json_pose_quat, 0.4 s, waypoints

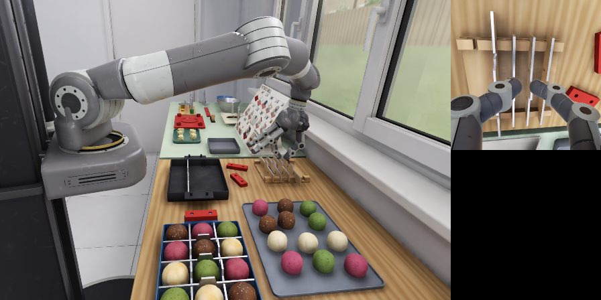R 675 71 96, -13 4 -99, -95 27 14, 9, tips 0 -17 176, 30 123 159, 0 15 178, -30 125 157. Base. Camera 84 -659 462, 40 84 -37, 91 -42 5
{"arm": {"position": [0.675, 0.071, 0.096], "rotation": [0.041, 0.600, -0.797, -0.054], "gripper": 0.009, "thumb": [0.000, -0.017, 0.176], "index": [0.030, 0.123, 0.159], "middle": [0.000, 0.015, 0.178], "ring": [-0.030, 0.125, 0.157]}, "base": [0.000, 0.000, 0.000]}

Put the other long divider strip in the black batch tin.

{"arm": {"position": [0.719, 0.061, 0.084], "rotation": [0.037, 0.601, -0.797, -0.048], "gripper": 0.010, "thumb": [0.000, -0.018, 0.176], "index": [0.030, 0.126, 0.156], "middle": [0.000, 0.016, 0.178]}}
